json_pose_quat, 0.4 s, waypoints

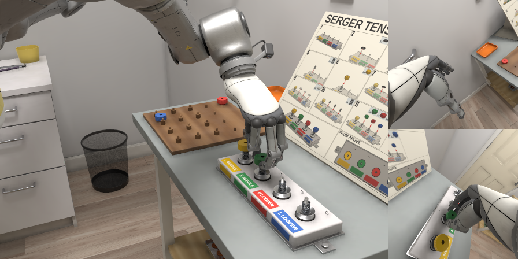R 634 -326 886, 1 1 -100, 16 -99 -1, 19, tips 15 32 134, 26 67 135, 6 68 135, -11 47 60. L 584 339 1086, 0 0 -100, -100 0 0, 104, tips 9 10 133, 25 -112 135, 6 -113 135, -11 -113 131. Base. Camera 381 -900 1222, 20 89 -41, 97 -24 -4
{"right": {"position": [0.634, -0.326, 0.886], "rotation": [0.005, -0.997, -0.078, -0.006], "gripper": 0.019, "thumb": [0.015, 0.032, 0.134], "index": [0.026, 0.067, 0.135], "middle": [0.006, 0.068, 0.135], "ring": [-0.011, 0.047, 0.060]}, "left": {"position": [0.584, 0.339, 1.086], "rotation": [0.001, 0.707, -0.707, -0.001], "gripper": 0.104, "thumb": [0.009, 0.010, 0.133], "index": [0.025, -0.112, 0.135], "middle": [0.006, -0.113, 0.135], "ring": [-0.011, -0.113, 0.131]}, "base": [0.000, 0.000, 0.000]}

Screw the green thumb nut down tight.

{"right": {"position": [0.635, -0.325, 0.886], "rotation": [0.002, -0.980, 0.198, 0.000], "gripper": 0.004, "thumb": [0.015, 0.049, 0.129], "index": [0.024, 0.059, 0.133], "middle": [0.007, 0.061, 0.132]}, "base": [0.000, 0.000, 0.001]}
